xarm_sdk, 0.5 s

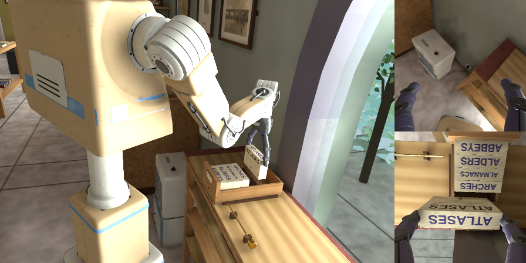R 474 -227 194, 1 0 -100, 51 86 1, 119, tips 0 -68 147, 0 68 148. L 411 299 201, 64 0 -77, 30 -92 25, 126, tips 0 74 146, 0 -74 147. Base. Camera -354 -686 667, 68 62 -40, 69 -72 5
right.set_servo_cartesian([474.5, -227.0, 194.4, 179.6, 0.4, 149.4])
right.set_gripper_position(802)
right.move_thumb(0.0, -67.9, 146.8)
right.move_index(0.0, 67.6, 147.6)
left.set_servo_cartesian([410.9, 298.6, 201.5, 161.9, -36.4, 28.7])
left.set_gripper_position(850)
left.move_thumb(0.0, 74.2, 146.3)
left.move_index(0.0, -74.0, 146.5)
base.move(0.0, 0.0, 0.0)

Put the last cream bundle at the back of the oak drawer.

right.set_servo_cartesian([477.9, -221.2, 195.0, 179.9, 0.5, 149.4])
right.set_gripper_position(704)
right.move_thumb(0.0, -43.0, 150.5)
right.move_index(0.0, 28.6, 150.8)
left.set_servo_cartesian([413.8, 305.3, 199.1, 161.6, -36.1, 28.9])
left.move_thumb(0.0, 73.9, 146.4)
left.move_index(0.0, -74.1, 146.4)
base.move(22.9, 34.9, 0.4)
